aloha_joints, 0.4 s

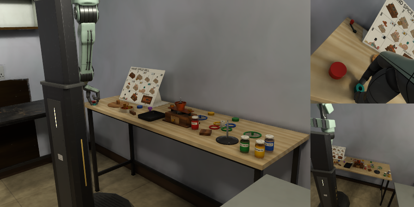R joints -67 22 64 -39 -86 92, 413 450 840, 3 -1 -100, 92 -38 4, 9, tips 19 36 148, 21 76 150, 8 53 85, -13 48 75. Torso joints 775. Base. Camera -937 -1375 1391, 73 64 -25, 65 -76 -3
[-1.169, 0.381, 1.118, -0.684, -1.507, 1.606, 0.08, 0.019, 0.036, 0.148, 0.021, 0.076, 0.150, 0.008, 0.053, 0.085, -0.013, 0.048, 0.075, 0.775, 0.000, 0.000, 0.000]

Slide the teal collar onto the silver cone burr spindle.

[-1.169, 0.378, 1.131, -0.684, -1.515, 1.599, 0.00, 0.020, 0.046, 0.146, 0.022, 0.068, 0.148, 0.008, 0.053, 0.079, -0.013, 0.050, 0.070, 0.775, 0.000, 0.000, 0.000]
